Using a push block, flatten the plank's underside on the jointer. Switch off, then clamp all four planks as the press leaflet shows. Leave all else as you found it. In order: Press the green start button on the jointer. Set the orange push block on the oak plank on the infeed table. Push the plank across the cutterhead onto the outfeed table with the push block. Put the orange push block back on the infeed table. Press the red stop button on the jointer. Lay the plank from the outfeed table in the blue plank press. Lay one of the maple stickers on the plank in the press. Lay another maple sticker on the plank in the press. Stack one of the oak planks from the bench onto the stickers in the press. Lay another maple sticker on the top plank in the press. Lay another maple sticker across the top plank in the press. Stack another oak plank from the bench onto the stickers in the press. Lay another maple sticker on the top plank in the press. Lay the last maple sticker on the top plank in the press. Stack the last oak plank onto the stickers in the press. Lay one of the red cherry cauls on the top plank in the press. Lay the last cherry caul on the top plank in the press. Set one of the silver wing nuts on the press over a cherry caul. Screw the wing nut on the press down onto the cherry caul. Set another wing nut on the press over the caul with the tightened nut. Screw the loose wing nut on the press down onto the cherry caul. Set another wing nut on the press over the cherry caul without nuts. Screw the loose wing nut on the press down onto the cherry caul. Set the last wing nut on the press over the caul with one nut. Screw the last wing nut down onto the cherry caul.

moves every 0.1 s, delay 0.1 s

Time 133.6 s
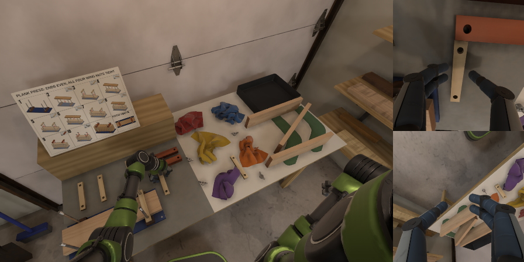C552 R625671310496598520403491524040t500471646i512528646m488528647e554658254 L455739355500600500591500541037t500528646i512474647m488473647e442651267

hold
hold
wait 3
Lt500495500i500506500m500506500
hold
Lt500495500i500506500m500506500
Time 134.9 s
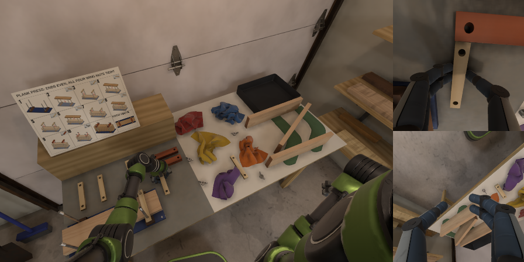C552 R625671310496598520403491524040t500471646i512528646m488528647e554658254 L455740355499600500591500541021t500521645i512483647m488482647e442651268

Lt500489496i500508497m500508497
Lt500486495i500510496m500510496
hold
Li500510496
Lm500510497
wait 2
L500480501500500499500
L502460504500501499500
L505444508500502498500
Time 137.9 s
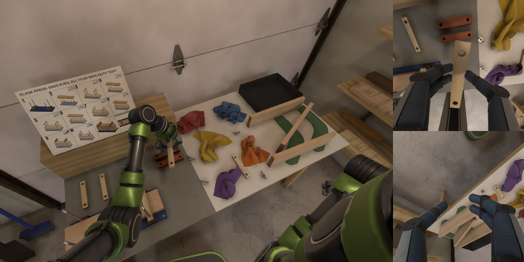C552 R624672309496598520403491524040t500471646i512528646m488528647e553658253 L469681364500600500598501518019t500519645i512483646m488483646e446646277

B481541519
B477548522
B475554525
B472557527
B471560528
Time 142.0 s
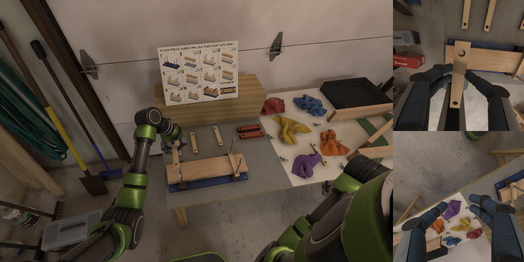C552 R625671310496598520403491524040t500471646i512528646m488528647e554658254 L478684363500600500598500518019t500519645i512483646m488483646e449647276

L503509498
L500510498
L499511499
L499510499
L499507499
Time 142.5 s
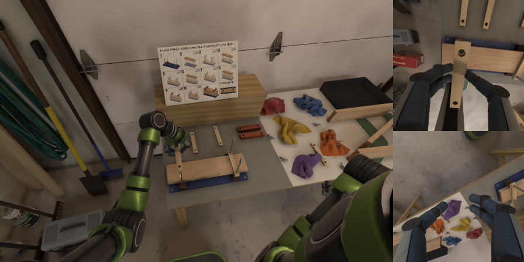C552 R625671310496598520403491524040t500471646i512528646m488528647e554658254 L479687363500600500598500518019t500519645i512483646m488483646e450647275

hold
hold
hold
hold
L499513498
L499527498
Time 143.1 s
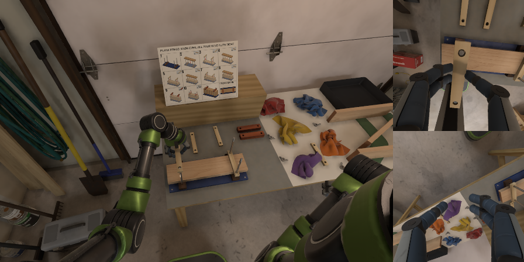C552 R625671310496598520403491524040t500471646i512528646m488528647e554658254 L479689363500600500598500518019t500519645i512483646m488483646e449647275

L499539498501500498500
L499545499501500496500
L498548499502500493500
L498549499502500492500
L498549498502500492500
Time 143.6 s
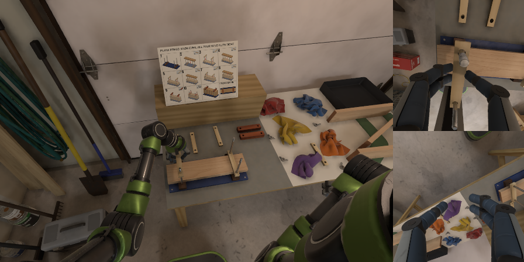C552 R625671310496598520403491524040t500471646i512528646m488528647e554658254 L479705363504600501598496518019t500519645i512483646m488483646e448648273

L498547498502500493500t500488496i500510497m500511496
L498543498
L499537498
L499525499
hold
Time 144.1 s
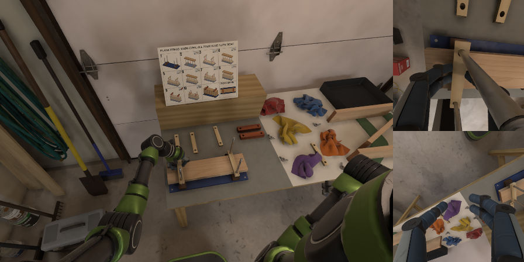C552 R625671310496598520403491524040t500471646i512528646m488528647e554658254 L479724363511599503598488518019t500519645i512483647m488483646e447647275

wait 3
Lt500491497i500508497m500508497
Lt500497499i500503499m500503499
Lt500501500i500499500m500499500
Lt500502500i500498500m500498500
Lt500503500i500497500m500497500
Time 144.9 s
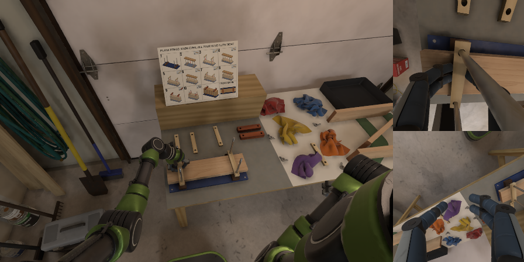C552 R625671310496598520403491524040t500471646i512528646m488528647e554658254 L478725363511599503598488518022t500521645i512482647m488482647e447647275

Lt500504500i500496500m500496500
Lt500506500i500493500m500493500
Lt500504500
Li500495500
Lm500497500
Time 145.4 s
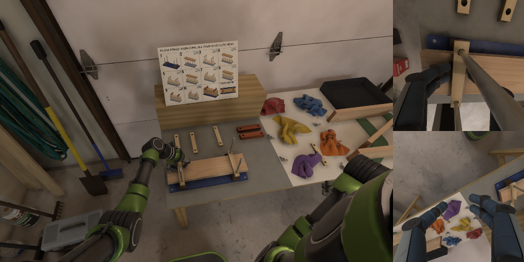C552 R625671310496598520403491524040t500471646i512528646m488528647e554658254 L478725363511599503598488518034t500527645i512476647m488476646e447647276

Li500497500m500497500
hold
L499496499
L500478499m500498501
L500456499m500500501
L500438499i500501500m500501500
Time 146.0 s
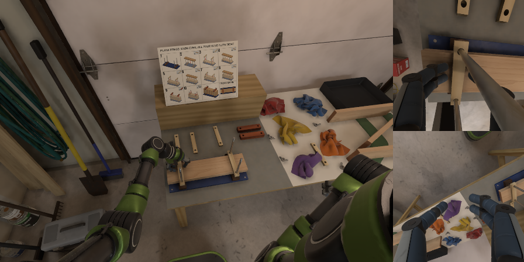C552 R625671310496598520403491524040t500471646i512528646m488528647e554658254 L479720363511599503598488518038t500527645i512473646m488472647e447648274

L500430499500500501500
L500428498499500504500
L500427498498500507500
L501427499498500509500
L501430499498500509500
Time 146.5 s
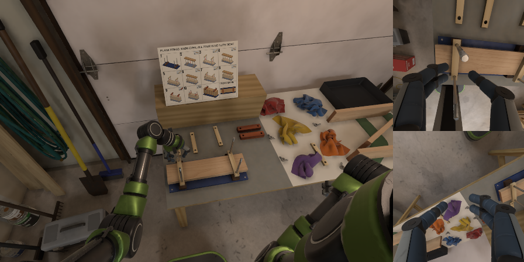C552 R625671310496598520403491524040t500471646i512528646m488528647e554658254 L479692363506600502598494518037t500527645i512474646m488473647e448648274

L500449499
L500470499499500504500
hold
hold
hold
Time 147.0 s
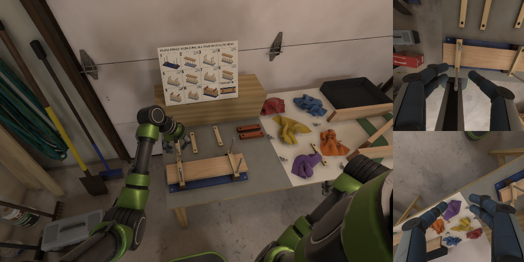C552 R625671310496598520403491524040t500471646i512528646m488528647e554658254 L479679363500600501598500518037t500527645i512474646m488473647e450646277

hold
hold
B500496500
B500490501
B501482503
B501475504
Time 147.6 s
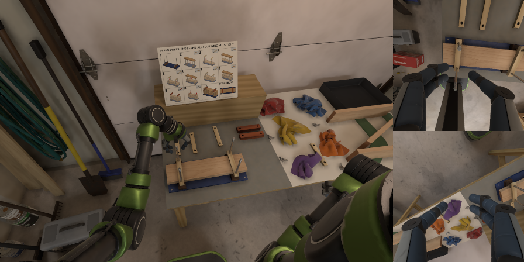C552 R626671310496598520403491524040t500471646i512528646m488528647e557658254 L480679363500600501598500518037t500527645i512474646m488473647e452646278

B502468505
B502462506
B502456506
B502450507
B503446508
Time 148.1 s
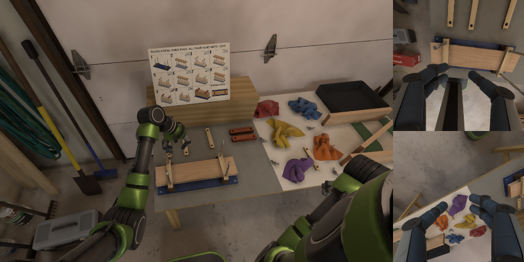C552 R625671310496598520403491524040t500471646i512528646m488528647e557658255 L479679363500600501598500518037t500527645i512474646m488473647e453646278

B503443509
B503440509
B503437509
B503436509
B503436509
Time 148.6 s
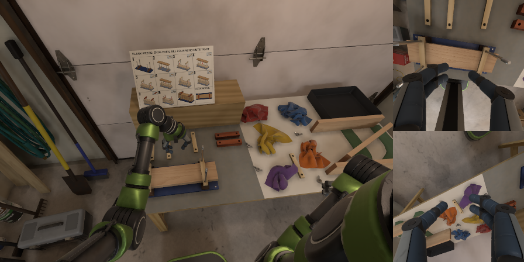C552 R625671310496598520403491524040t500471646i512528646m488528647e558658255 L479679363500600501598500518037t500527645i512474646m488473647e453646278

B503436509
B503437509
B503440509
B503443509
B503446508
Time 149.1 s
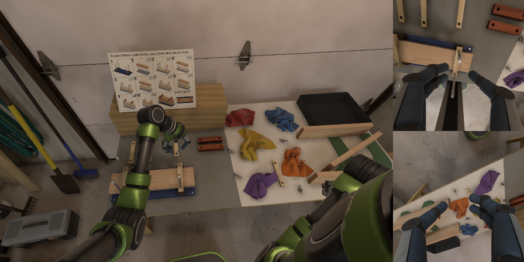C552 R625672310496598520403491524040t500471646i512528646m488528647e553658254 L478679363499600501598500518037t500527645i512474646m488473647e449646277

B503451507
B502456506
B502462506
B501468505
B501475504
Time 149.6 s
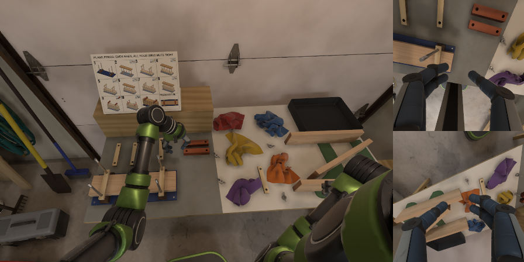C552 R624672310496598520403491524040t500471646i512528646m488528647e553658253 L478679363499600501598500518037t500527645i512474646m488473647e448646277

B501482503
B501490502
B500495500
B499495500
B499489502
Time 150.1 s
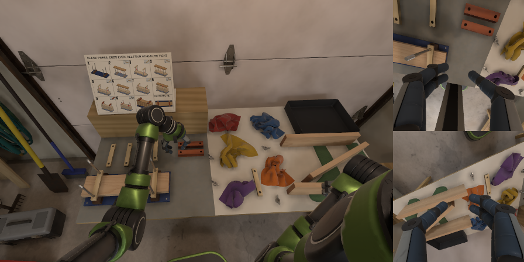C552 R625671310496598520403491524040t500471646i512528646m488528647e554658253 L479679363500600501598500518037t500527645i512474646m488473647e450646277

B499481504
B498473504
B497466505
B496459506
B496454507
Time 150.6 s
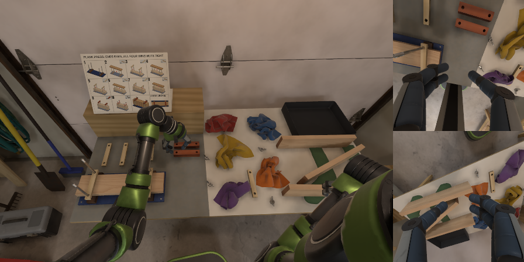C552 R625671310496598520403491524040t500471646i512528646m488528647e557658254 L479679363500600501598500518037t500527645i512474646m488473647e453646277

B496450508
B496446509
L499500499 B495442509
B495439509
B495437510
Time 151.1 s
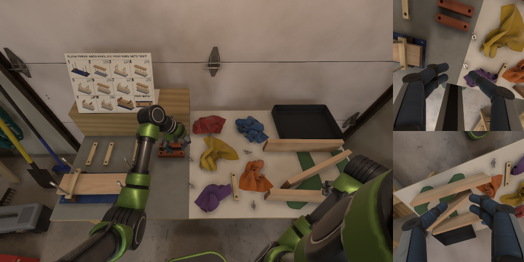C552 R625671310496598520403491524040t500471646i512528646m488528647e555658254 L479679363500600501598500518037t500527645i512474646m488473647e451646277

B495436510
B495436510
B495438510
B495440510
B495442509
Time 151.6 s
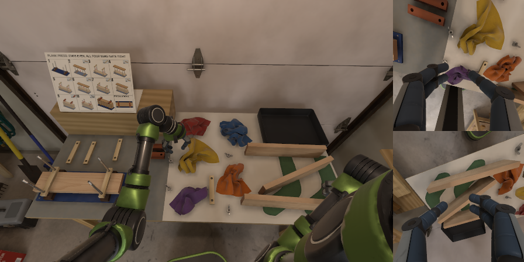C552 R625672310496598520403491524040t500471646i512528646m488528647e556658254 L479679363499600501598500518037t500527645i512474646m488473647e452646277

B496445509
B496450508
B496455507
B497460506
B498466505
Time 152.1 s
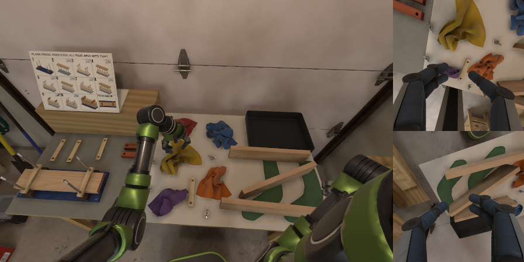C552 R624672310496598520403491524040t500471646i512528646m488528647e553658254 L478679363499600501598500518037t500527645i512474646m488473647e449646277

B498473504
B498481503
B499488502
hold
hold
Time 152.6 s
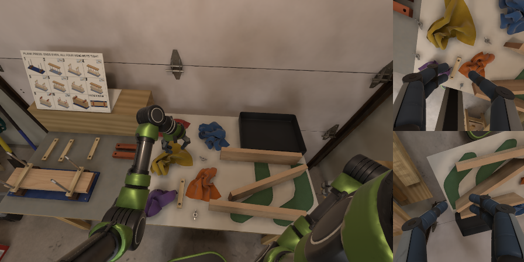C552 R624672310496598520403491524040t500471646i512528646m488528647e553658253 L478679363499600501598500518037t500527645i512474646m488473647e448646277

hold
hold
hold
hold
R488505505498493499500
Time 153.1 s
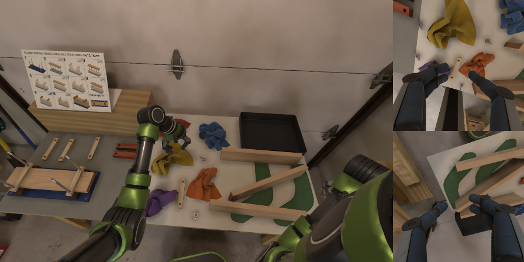C552 R625671310496598520403491524040t500471646i512528646m488528647e554658254 L479679363500600501598500518037t500527645i512474646m488473647e450646277

R475510510495485498500
R464513514493479497500
R460514514492477497500
R460515512492477497500
R461515510492477497500
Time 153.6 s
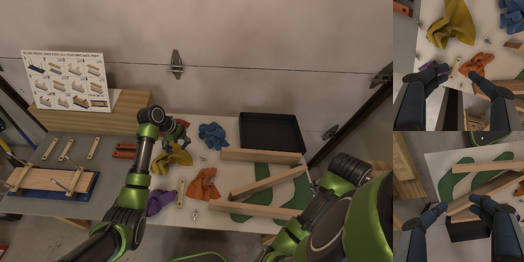C552 R615676315496599511400495504040t500471646i512528646m488528647e550658249 L479679363500600501598500518037t500527645i512474646m488473647e450646277

R462515508493476497500
R463514506493476496500
R463513505493476496500
R464512503493476495500
R464511502493477495500
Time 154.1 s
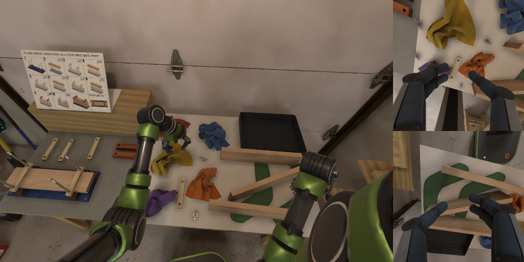C552 R599682318500600498405499469040t500471646i512528646m488528647e546657241 L479679363500600501598500518037t500527645i512474646m488473647e450646277

R466511500493477495500
R467511499493477495500
R468511498494476495500
R469510496494476494500
R470509495494476494500
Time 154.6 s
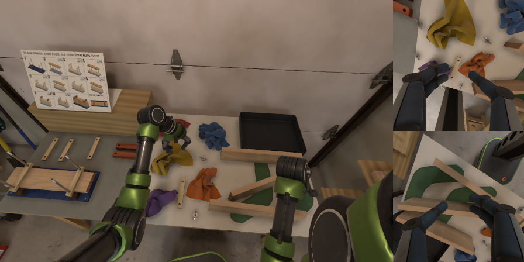C552 R587686318508599491418502443040t500471646i512528646m488528647e547656232 L479679363500600501598500518037t500527645i512474646m488473647e450646277

R472508494494476494500
R473508494494477494500
R474508493495477494500
R475507493495477493500
R476507492495476493500
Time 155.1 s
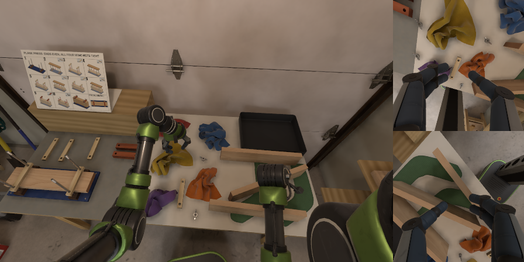C552 R576690316522597487443502418040t500471646i512528646m488528647e552654224 L479679363500600501598500518037t500527645i512474646m488473647e450646277

R477506492495476493500
R478506491496476493500
R479505491496477493500
R480504491496477492500
R482504491497478492500
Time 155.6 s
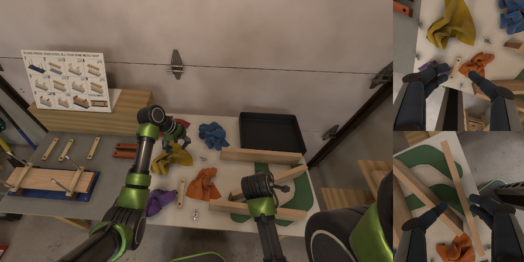C552 R568692313535593490470501405040t500471646i512528646m488528647e559651217 L479679363500600501598500518037t500527645i512474646m488473647e450646277

R487503493498483494500
hold
hold
hold
hold
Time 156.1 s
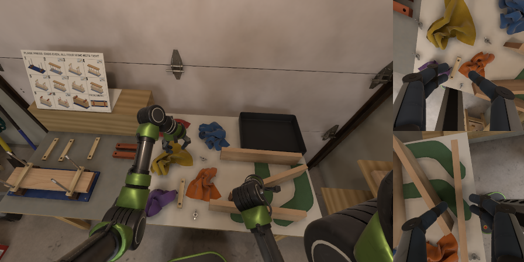C552 R564693312542591495487500401040t500471646i512528646m488528647e563649215 L479679363500600501598500518037t500527645i512474646m488473647e450646277

R501518499
R502537498500499501500
R503553498
R504557498500498500500
R503552498
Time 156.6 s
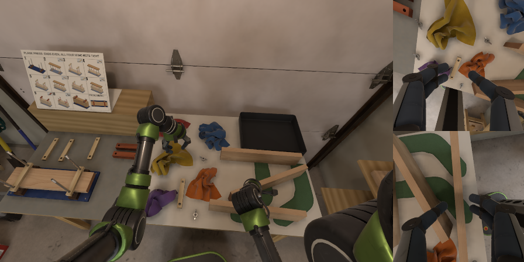C552 R565707312542591495488500401040t500471646i512528646m488528647e563649214 L479679363500600501598500518037t500527645i512474646m488473647e450646277

R501544498
R500537499
R500532499
R500522499
hold
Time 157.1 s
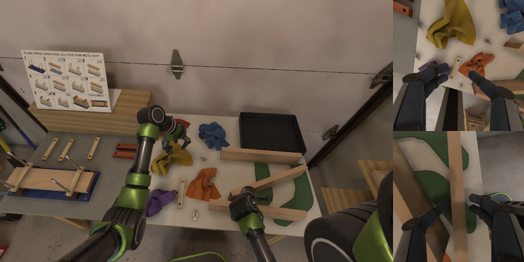C552 R566722312542591495489500401040t500471646i512528646m488528647e562650216 L479679363500600501598500518037t500527645i512474646m488473647e450646277

hold
R499501499
hold
hold
Rt500505500i500496500m500495500
Rt500506500i500495500
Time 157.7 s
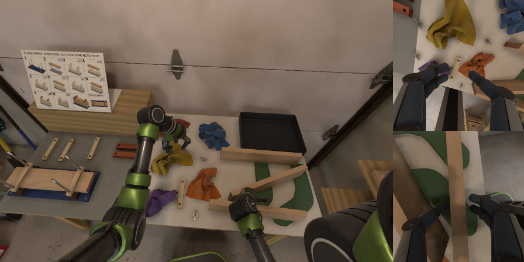C552 R566723312542591495489500401038t500472646i512527646m488527647e562650216 L479679363500600501598500518037t500527645i512474646m488473647e450646277

Rt500506500m500495500
Rt500506500i500495500m500495500
Rt500506500i500496500m500495500
Rt500506500i500496500m500495500
Rt500501500i500496500m500495500
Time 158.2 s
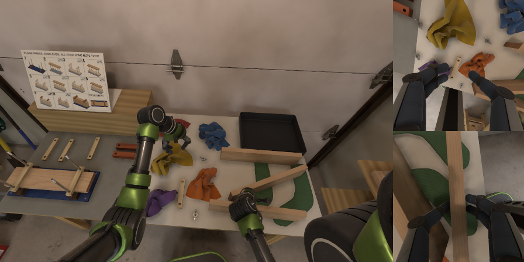C552 R566723312542591495489500401022t500481646i512520646m488519647e562650216 L479679363500600501598500518037t500527645i512474646m488473647e450646277

Ri500495500m500498500
Rt500508497i500496499m500495498
Rt500522490i500487495m500485494
Rt500532482i500478490m500477489
Rt500534481i500475489m500474488
Rt500532482i500475488
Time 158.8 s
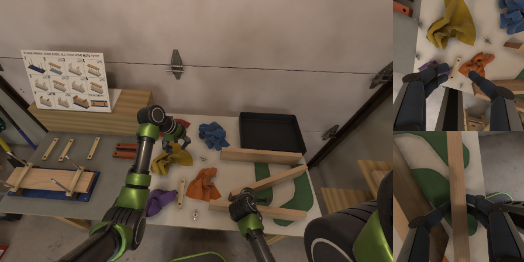C552 R566723312542591495489500401018t500483644i512518646m488518646e562650216 L479679363500600501598500518037t500527645i512474646m488473647e450646277

hold
hold
Rm500474488
hold
hold
R500498499
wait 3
R499475499 Lt500509500i500491500m500491500
R499452499 Lt500517500i500483500m500483500
R499431500 Lt500524500i500476500m500476500
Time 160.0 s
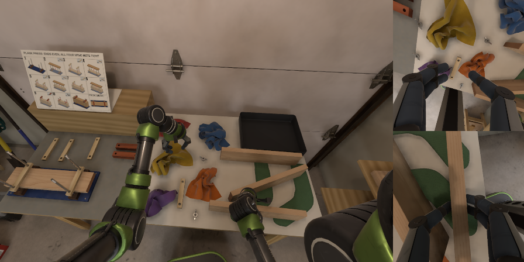C552 R566720311542591495489500401017t500483644i512518646m488518646e562650214 L479679363500600501598500518045t500532645i512470646m488469647e450646277

R499426498 Lt500526500i500473500m500474500
R502430485496502500500 Lt500523500i500476500m500477500
R505442471492506500500
R502462459488509503500
R497481456486511506500
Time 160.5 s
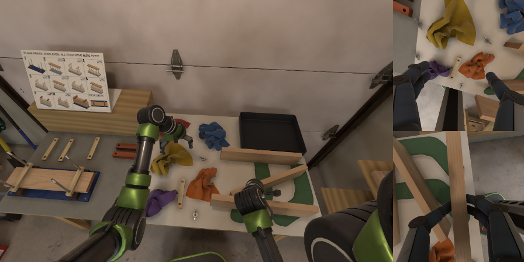C552 R567695307541591490486496401017t500483644i512518646m488518646e563648211 L479679363500600501598500518111t500565646i512436647m488437647e450646277

R485496464488513511500t500531483i500474487
R476503477493515515500
R469505490498517517500
R466505498500518518500
R465503502502518518500
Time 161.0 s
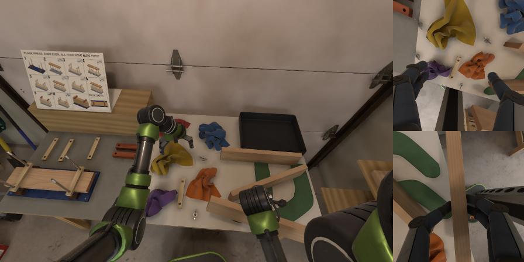C552 R559694296522594474470481406017t500483644i512518646m488518646e562648211 L479679363500600501598500518113t500566646i512435647m488436647e450646277

R465500504503519517500
R466498506503519517500
R466496508503520517500
R467495511503520517500
R468493512503520517500
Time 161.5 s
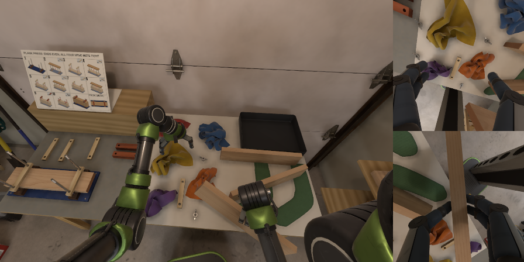C552 R545695298492597476452475416017t500483644i512518646m488518646e562650214 L479679363500600501598500518113t500566646i512435647m488436647e450646277

R469492513503520516500
R469490514503520516500
R470489515503520516500
R471487516502520516500
R472486517502521516500
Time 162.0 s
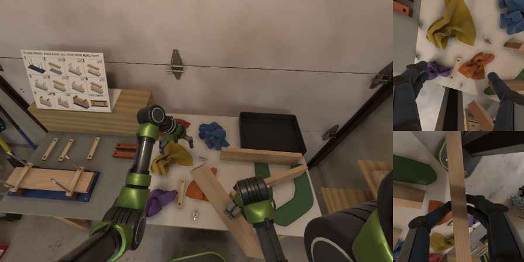C552 R532693304466593486437466430017t500483644i512518646m488518646e561651218 L479679363500600501598500518113t500566646i512435647m488436647e450646277

R472485518501521516500
R474484518501521516500t500530484m500473487
R475484518501521516500
R477482519500521516500
R478482520500521516500
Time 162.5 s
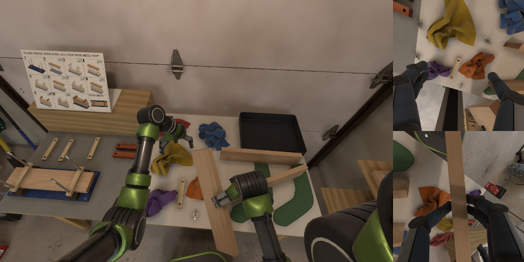C552 R520687313443582502428451451017t500483644i512518646m488517646e560653222 L479679363500600501598500518113t500566646i512435647m488436647e450646277

R479481520500521516500
R480480520499521516500
R482480520499521516500
R483479521498521516500
R484479521498521516500
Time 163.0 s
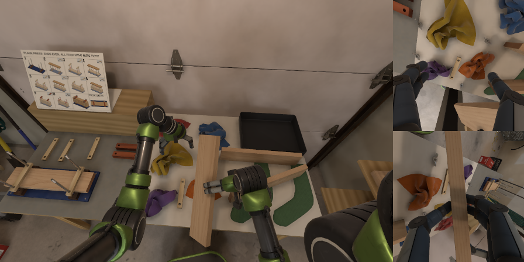C552 R512680322430569519429435473017t500483644i512518646m488517646e559654226 L479679363500600501598500518113t500566646i512435647m488436647e450646277

R485479521498520516500
R487479520497520516500
R489479520497520516500
R490478520496521515500
R491479520496521515500 L498496499500500499500
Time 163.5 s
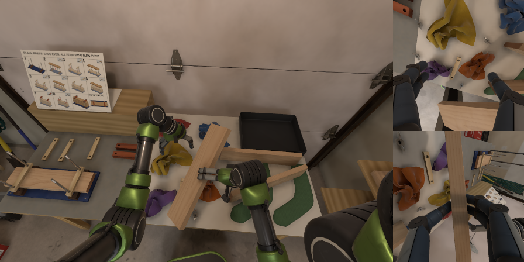C552 R507672330425556535438422493017t500483644i512518646m488517646e558655230 L479679363500600501598500518113t500566646i512435647m488436647e450646277

R492479519495521515500 L494481501501498493500
R493479519495520516500 L488463504503497486500
R495480519494520516500 L482449504504496481500
R495480518494520516500 L478443501504497478500
R496481518493520515500 L474442497504498477500
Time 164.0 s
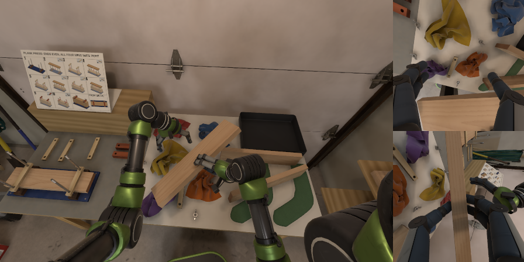C552 R504664340428543554459410517017t500483644i512518646m488517646e556656234 L475666365517598504596483521113t500566646i512435647m488436647e445646278

R497482517493520515500 L471443494504499476500
R498483516493519515500 L468446491505501477500
R500483515492519515500 L466450488505503477500
R500483515492519515500 L464453485505504477500
R501484514491519515500 L463457482505504477500
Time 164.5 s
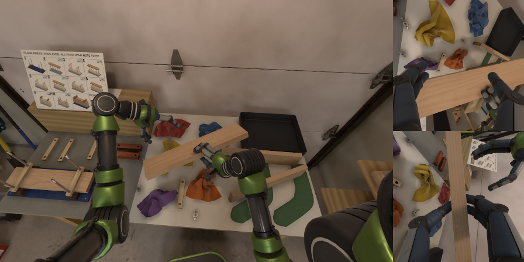C552 R504658346436537567482408534017t500483644i512518646m488517646e556657239 L465647362544589510587455519113t500566646i512435647m488436647e435645278

R501486513491519515500 L463466481505504477500
R501487512490519515500 L464478479506504477500
R502488510490518515500 L468500478505503477500
R502488510489518515500t500530485i500474486 L473521476504502477500
R502488509489518514500 L479540476503500476500
